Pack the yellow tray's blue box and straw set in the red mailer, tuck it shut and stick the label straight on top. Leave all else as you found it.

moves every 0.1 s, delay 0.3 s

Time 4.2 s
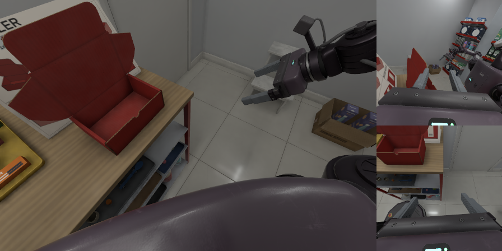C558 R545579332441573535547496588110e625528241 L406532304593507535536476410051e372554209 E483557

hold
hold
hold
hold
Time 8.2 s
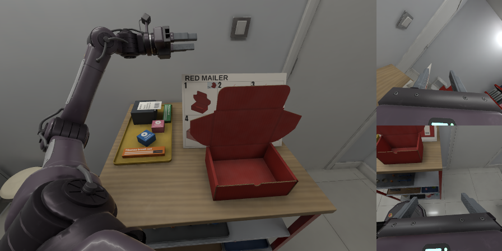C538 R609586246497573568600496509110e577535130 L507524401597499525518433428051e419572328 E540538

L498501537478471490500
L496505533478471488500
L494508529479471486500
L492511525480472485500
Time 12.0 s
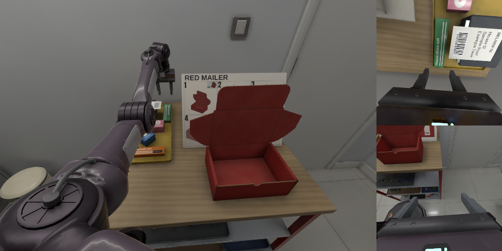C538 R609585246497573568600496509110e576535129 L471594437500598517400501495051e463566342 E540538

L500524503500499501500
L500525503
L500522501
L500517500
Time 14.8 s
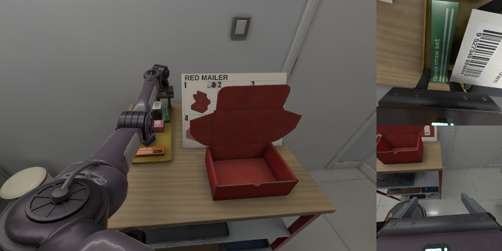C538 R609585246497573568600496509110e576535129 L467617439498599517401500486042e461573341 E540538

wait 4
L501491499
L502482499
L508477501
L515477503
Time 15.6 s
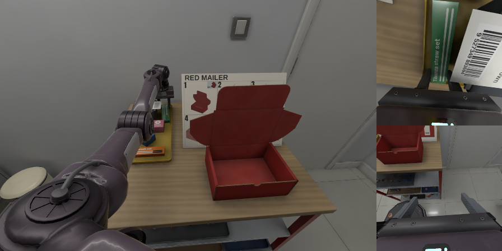C538 R609585246497573568600496509110e576535129 L467617439498599517401500486039e461572341 E540538

L520475502
L521474499
L517478497
L512484497
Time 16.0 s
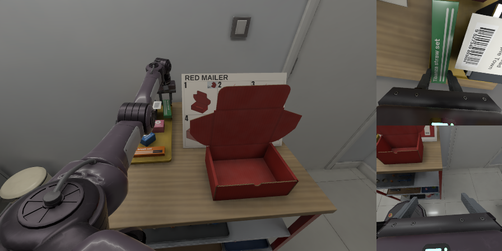C538 R609585246497573568600496509110e576535129 L472608441498599517401500486039e465561342 E540538

L505492497e505496498
L501497497
hold
hold
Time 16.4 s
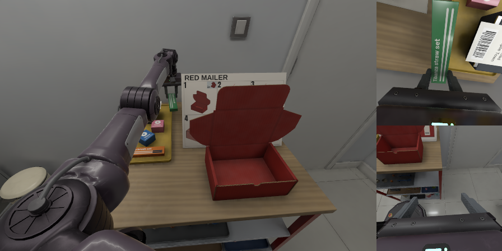C538 R609586246497573568600496509110e576535129 L479600441498599517401500486039e468554342 E540538

L500499497
hold
R500498499 L500498497
R500495499e503496501 L499495497e500501500
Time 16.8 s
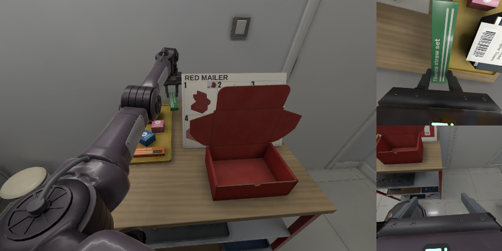C538 R609586246497573568600496509110e576535129 L479600441498599517401500486039e469553342 E540538

R499491499e503490501 L499490497e500497500
R499486499e503485501 L499486497e500488500
R499482498e503482501 L500481498e501481500
R500478498e503479501 L499477497e501478500
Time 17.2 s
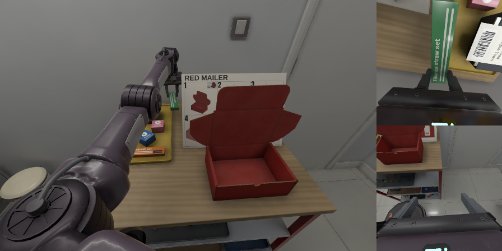C538 R609585246497573568600496509110e576534129 L479599441498599517401500486039e469554342 E540538

R500474499e503478502 L500473497e501474500
R500473499e503480502 L500473497e501474500
R500477499e503481501 L500476497e501477500
R500481499e504481501 L499481497e500481500
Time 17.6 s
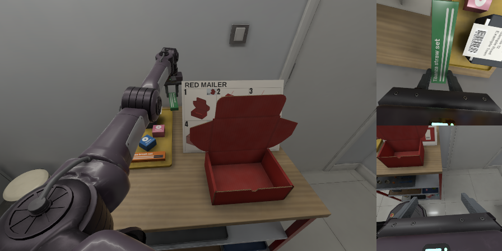C538 R609585246497573568600496509110e576534129 L479599441498599517401500486039e469553342 E540538

R499480499e504480501 L499479498e500479500
R499478499e503478501 L499477498e500478500
R500477498e503477502 L500477497e501478500
R500478498e503478502 L499478497e501478500
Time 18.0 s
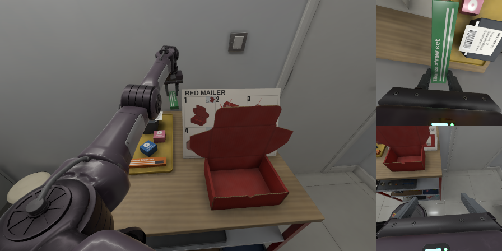C538 R609584246497573568600496509110e576534129 L479598441498599517401500486039e469552342 E540538

R500478499e503478502 L500477497e500477500
R499478499e503479502 L500477497e500478500
R499478499e503479501 L499477497e501478500
R499478499e503479501 L499478497e501478500
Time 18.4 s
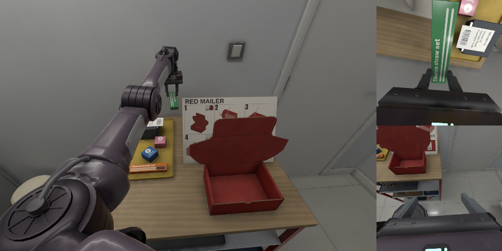C538 R609584246497573568600496509110e576534129 L479598441498599517401500486039e469552342 E540538

R500478498e503479502 L500478497e500479500
R500479498e503479502 L500479497e500479500
R500478499e504479502 L499478497e500478500
R499478499e504479502 L499477497e501478500
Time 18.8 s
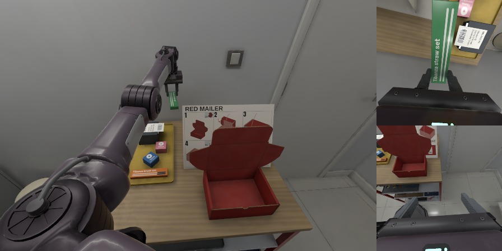C538 R609584246497573568600496509110e576534129 L479598441498599517401500486039e469552342 E540538

R499478499e503478502 L499476497e501478500
R499479498e503479502 L500478497e501478500
R500478498e503479501 L500478497e500478500
R500479499e504478502 L499479496e500480500
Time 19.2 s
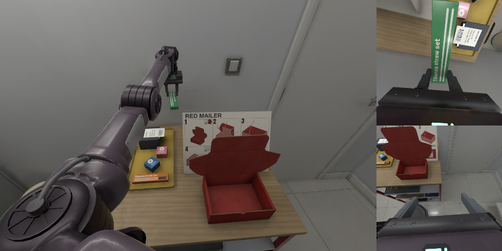C538 R609584246497573568600496509110e576534129 L479598441498599517401500486039e469552342 E540538

R500483499e504479502 L499482496500500500500e500483500
R499488499e504483502 L499487497e500487500
R499493498e504491501 L499492497
R499497498e504499501
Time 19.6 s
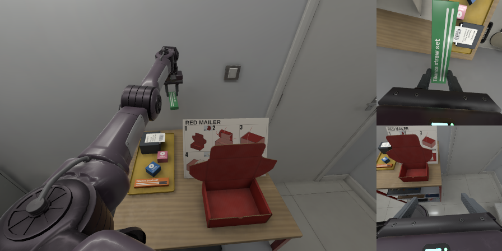C538 R609584246497573568600496509110e576534129 L479599441498599517401500486039e469553342 E540538

Re503501502
hold
hold
hold
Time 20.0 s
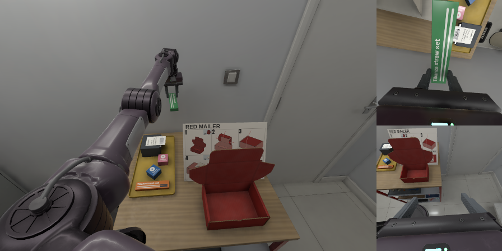C538 R609586246497573568600496509110e576535129 L479600441498599517401500486039e468556342 E540538

B499498502
B495490512
B489476528
B484462543
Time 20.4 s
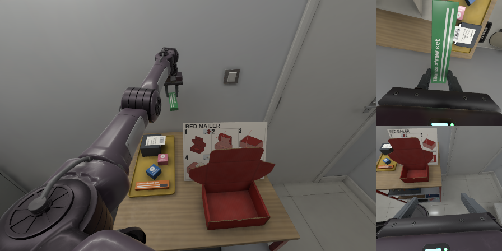C538 R609585246497573568600496509110e576535129 L479600441498599517401500486039e468555342 E540538

B480453552
B479451554
B480455550
B484464541
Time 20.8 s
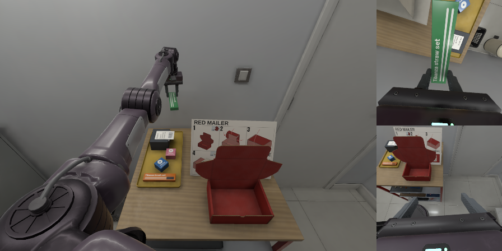C539 R609585245497573568599496509110e575534127 L479600440498599517401500486039e469555340 E540538

B490477527
B497491511
hold
hold
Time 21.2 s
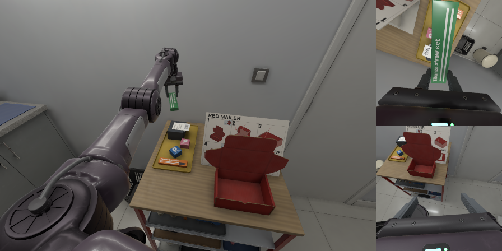C538 R609586247496573568600496509110e576535132 L479599442498598518401500486039e468555345 E540538

hold
hold
hold
hold
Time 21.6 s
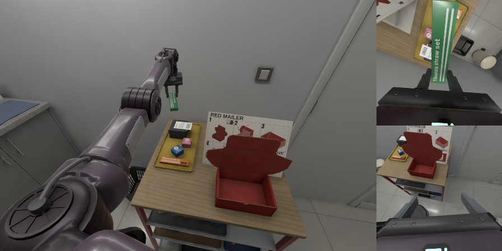C539 R609585246496574568599496509110e576535128 L479600441498599517401500486039e469555340 E540538

hold
hold
hold
Re503500502 L506499493502501500500e499527500
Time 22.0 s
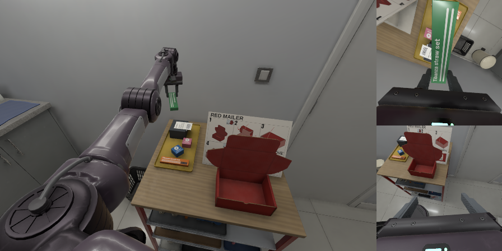C538 R609585246497573568600496509110e576535129 L479599441498598517401500486039e468555342 E540538

L506497486504502501500e496552496
L501498482505501502500e498548494
L503498480506502502500e502541491
L509498475509503503500e507544487
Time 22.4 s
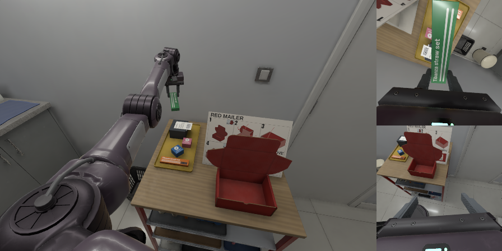C538 R609585246497573568600496509110e576535129 L481599439497598520401500487039e468567341 E540538

L513498470511503503500e512546482
L514497465512504504500e514546477
L516496460514505505500e514546471
L518496456515506505500e512544467
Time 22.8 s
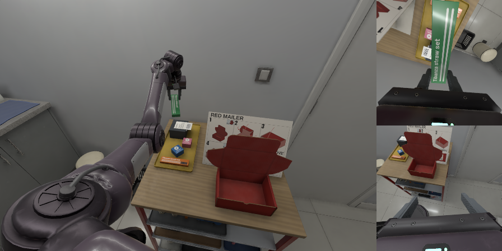C538 R609585246497573568600496509110e576535129 L484599429494594533400497491039e471587335 E540538

L520496454515507505500e507541465
L521497454515508504500e501537465
L522498455515509504500e494533465
L523498455515510504500e486528468
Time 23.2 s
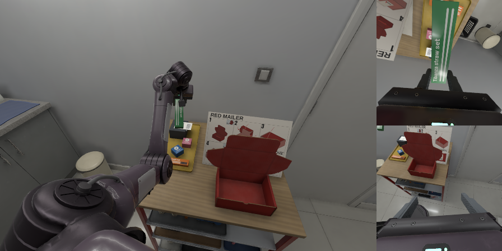C538 R609586246496573568600496509110e576535129 L492597411491584554400491498039e475607321 E540538

L525499455515512503500e480524470
L527501456514514503500e474519474
L528503457513515503500e469514480
L530505457511517502500e465508487
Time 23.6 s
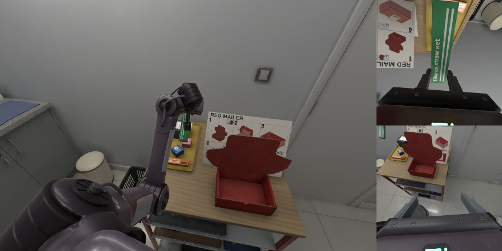C538 R609586246496573568600496509110e576535129 L502597392497568573402484510039e469621306 E540538

L532507458509519502500e462501494
L534509459507521503500e462494504
L537513460505523503500e464487514
L539517462503524503500e468480524
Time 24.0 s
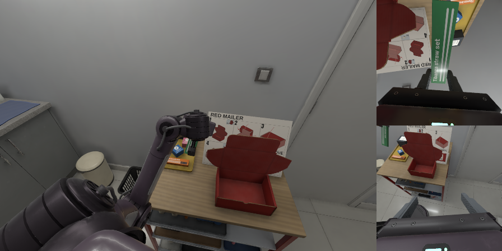C538 R609585246496573568600496509110e576535130 L516598373514554583408477530039e454624300 E540538

L540521464500525504500e475473532
L540525467497525506500e486473531
L539529470494524508500e501484520
L539532474491523510500e522501507
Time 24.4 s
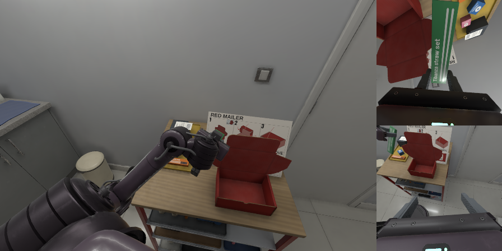C538 R609585246496573568600496509110e576535130 L533605357539551577425470559039e440615310 E540538

L540534478489522511500e542509501
L540536482487520513500e548500512
L538538485486518515500e545479529
L535538490485515517500e542462538
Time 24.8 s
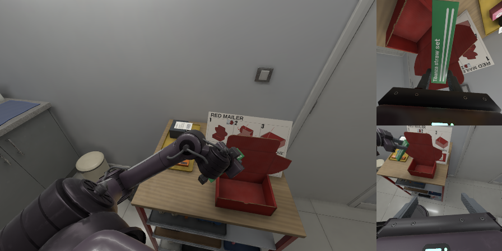C538 R609586246497573568600496509110e576535130 L550619345553566553454470583039e448614315 E540538

L532539494485512519500e545457534
L529537496485510519500e550459523
L526534498487509518500e553465510
L523529498488508516500e553469501
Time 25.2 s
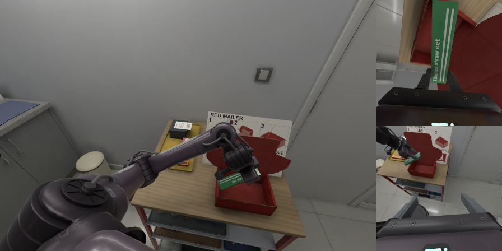C538 R609585246497573568600496509110e576535129 L567637340543587525481482597039e468601328 E540538

L517521498491505512500e545473497
L511514500494503508500e534479495
L505508501497502504500e521486496
L500503501499500502500e511491498
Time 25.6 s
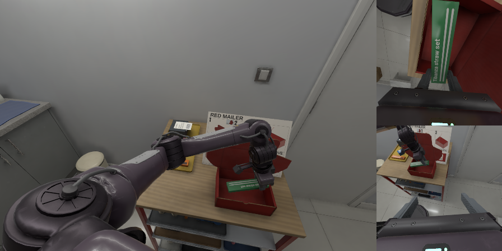C538 R609586246496573568600496509110e575535129 L577650339522598504495497600039e489587330 E540538

hold
L498499500500500500500
L499499500
hold
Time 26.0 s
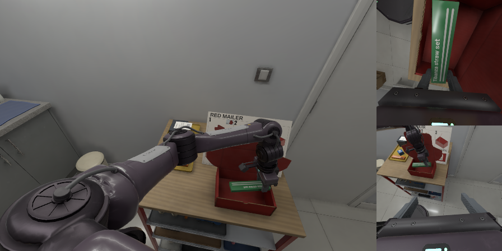C538 R609585246497573568600496509110e575535129 L579652340517599501496500600039e494583329 E540538

hold
hold
hold
hold
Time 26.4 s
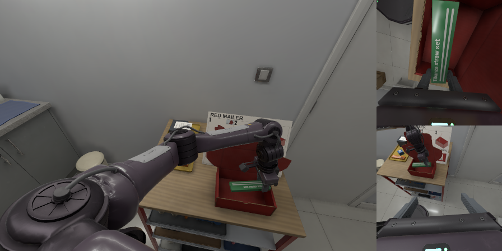C538 R609585246496573568600496509110e575535129 L579652340517598501497500600039e495583329 E540538

L497500500
L497500501
hold
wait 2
L498508500
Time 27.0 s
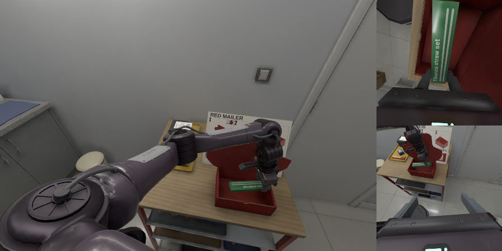C538 R609585246496573568600496509110e575535129 L579653340517598501497500600039e494583329 E540538

L497519500e501501499
L497527499e501503498
L498530500
L499532499
L499530500
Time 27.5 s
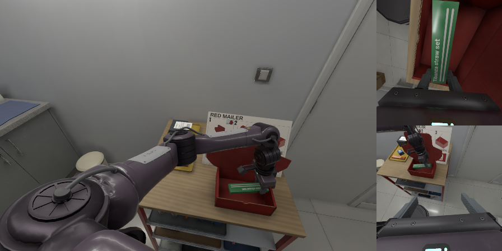C538 R609585246497573568600496509110e575535129 L578660340517599501497500600039e494584329 E540538

L498524499
L498518499
L498514500
L498511500500500500508
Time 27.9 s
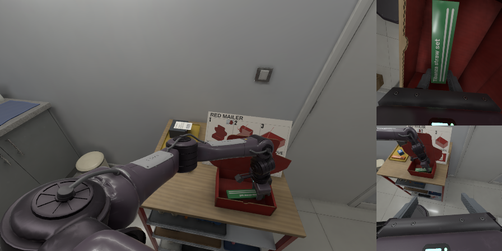C538 R609585246496573568600496509110e575535129 L578673340517599500497500600039e495589326 E540538

L499505500
hold
hold
L498499499
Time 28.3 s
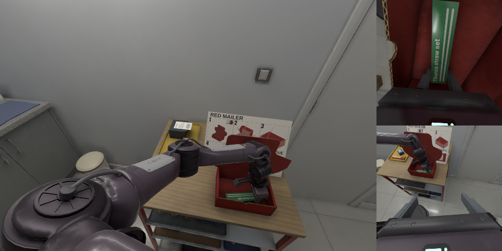C538 R609585246497573568600496509110e575535129 L578678340517599500497500600046e496590324 E540538

hold
hold
hold
L499487500
L499473500
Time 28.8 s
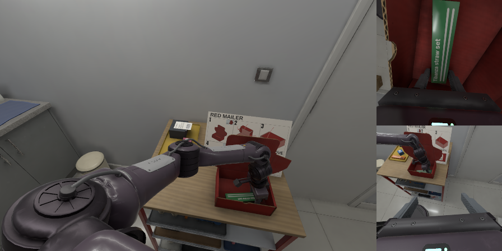C538 R609585246496573568600496509110e575535129 L578678340517599501497500600047e496590324 E540538

L498462500
L495457499500501500529
L488457500502506500500e489480515
L477463500505513502500e483473519
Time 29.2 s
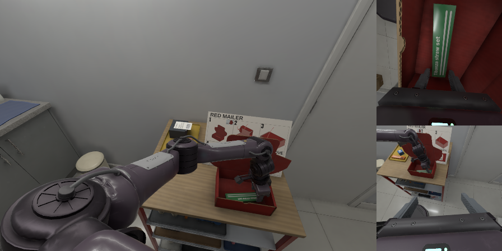C538 R609585246496573568600496509110e575535129 L578668340517599501497500600047e494587327 E540538

L465475499509520504500e475470521
L457487499511525505500e470469520
L454493500511526505500e468469517
L454493501511527505500e468466514
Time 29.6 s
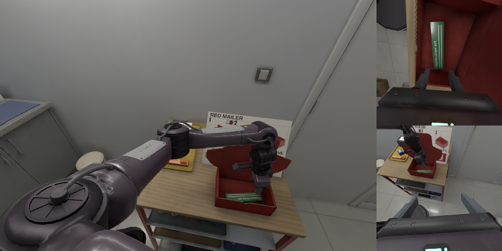C538 R609586246496573568600496509110e575535129 L570653340515599506515492598058e486577335 E540538

L454493501511527505500e468471510
L454493501511527505500e464481507
L456493503511527504500e462488503
L456494505511527504500
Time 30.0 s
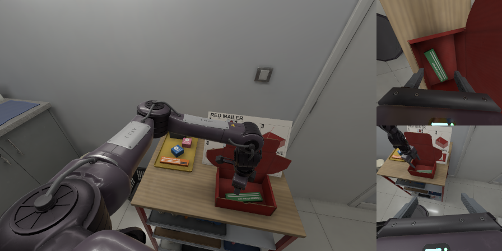C538 R609585246496573568600496509110e575535129 L550650341513598518554478581076e471563342 E540538

L456494506511526505500
L456494508512526505500
L458495511512527504500
L459496514511527504500
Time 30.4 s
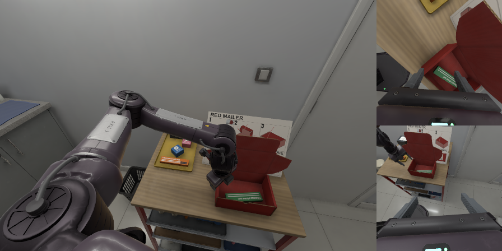C538 R609585246496573568600496509110e576535129 L531647342516595528583471548076e452558342 E540538

L459498520511527505500
L459499525512527505500
L462501531512526504500
L465503536511525504500
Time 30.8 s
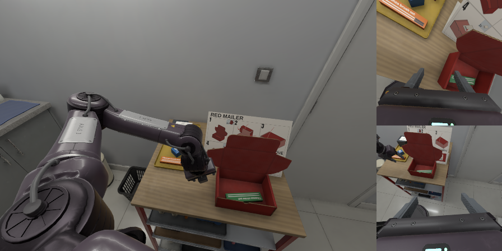C538 R609585246496573568600496509110e576535129 L513645349523590537596473506076e427558334 E540538

L469505542510523504500
L473507545509521503500
L477508547508519503500
L479508547508517503500
